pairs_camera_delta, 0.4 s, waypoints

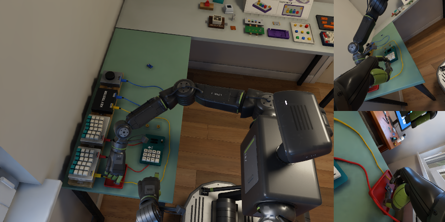R -224 277 1161, -38 61 69, 13 78 -62, 14, tips 17 26 107, 17 67 108, 7 44 66, -10 41 59, -22 40 54. L -52 310 1052, -4 41 91, 3 91 -41, 0, tips 33 -78 94, 29 -110 121, 6 -40 64, -10 -38 59, -22 -38 55. Base. Camera 1140, 4 -55 -84

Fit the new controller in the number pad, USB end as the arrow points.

R: position x=+0 y=-12 z=-18 grip=-1 thumb thumb_x=+1 thumb_y=+1 thumb_z=-1 index index_x=+0 index_y=+1 index_z=+0 middle middle_x=+0 middle_y=+0 middle_z=+8 ring ring_x=+0 ring_y=+0 ring_z=+4 little little_x=+0 little_y=+0 little_z=+4 | L: position x=+0 y=+0 z=+0 thumb thumb_x=+0 thumb_y=-1 thumb_z=+0 index index_x=+0 index_y=+0 index_z=+0 ring ring_x=+0 ring_y=+0 ring_z=+0 little little_x=+0 little_y=+0 little_z=+0 | base forward=+0 left=+0 turn_left=+0.0
